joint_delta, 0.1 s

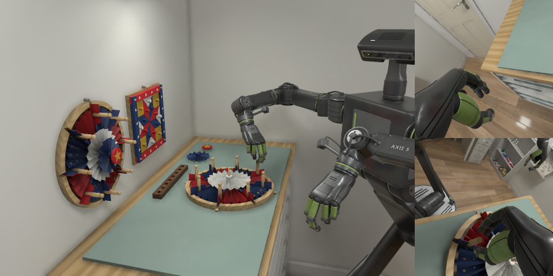R joints 85 85 -85 110 124 -79 -71, 336 -328 964, -3 -2 -100, -6 100 -2, 26, tips 15 27 125, 24 67 126, 6 67 125, -10 41 63, -22 40 55. L joints 109 60 -102 134 62 -86 91, 419 220 1007, 1 1 -100, -97 -25 -1, 30, tips 15 -24 124, 24 -69 126, 6 -69 125, -10 -40 66, -22 -39 59. Torso joints 404. Base. Camera 926 898 1511, -28 -90 -32, -95 31 -3

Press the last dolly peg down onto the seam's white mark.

R509496514512504495523499t500501500i500499500m500500500r500500502l501498503 L500500500500500500500501t500500500m500500500r500500499l501500500 B500500500
